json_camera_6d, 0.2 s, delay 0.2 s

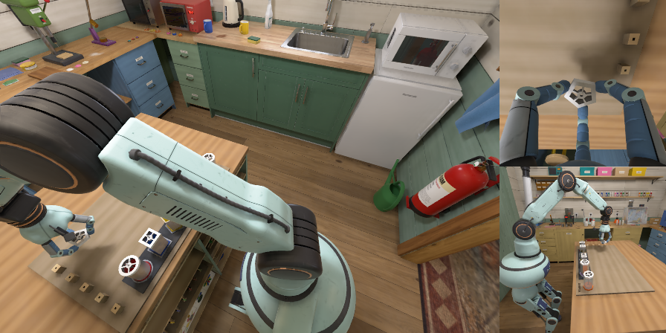R -501 207 556, -1 62 79, -80 46 -37, 42, tips 0 -30 146, 24 15 146, -24 14 146. Base. Camera 669, 0 -62 -78
{"arm": {"position": [-0.501, 0.207, 0.556], "rotation": [0.595, 0.636, -0.492, -0.804, 0.463, -0.373], "gripper": 0.042, "thumb": [0.000, -0.030, 0.146], "index": [0.024, 0.015, 0.146], "middle": [-0.024, 0.014, 0.146]}, "base": [0.000, 0.000, 0.000]}

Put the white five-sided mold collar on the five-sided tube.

{"arm": {"position": [-0.427, 0.159, 0.534], "rotation": [0.470, 0.692, -0.547, -0.882, 0.368, -0.293], "gripper": 0.027, "thumb": [0.000, -0.022, 0.143], "index": [0.015, 0.008, 0.143], "middle": [-0.016, 0.009, 0.143]}, "base": [0.000, 0.000, 0.000]}
